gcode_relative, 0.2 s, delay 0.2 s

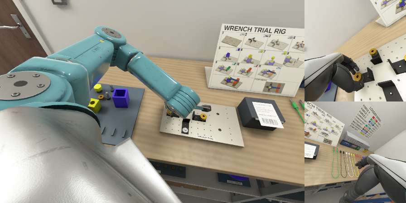R 537 -279 345, 0 1 -100, 100 0 0, 96, tips 15 -12 123, 21 106 124, 4 106 125. L 394 280 42, 3 4 -100, -49 -87 -5, 32, tips 16 -23 124, 24 -70 125, 6 -70 125. Base. Head 50 50. Camera 105 59 517, 42 49 -76, 76 -65 0

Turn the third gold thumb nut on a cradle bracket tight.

T2 G91 G1 X0.5 Y-0.4 Z0.1 A0.0 B-0.1 C-1.1 S26.3
T2 M100 (thumb) 0.2 -4.1 0.0
T2 M100 (index) 0.0 3.1 0.0
T2 M100 (middle) 0.0 2.4 0.0
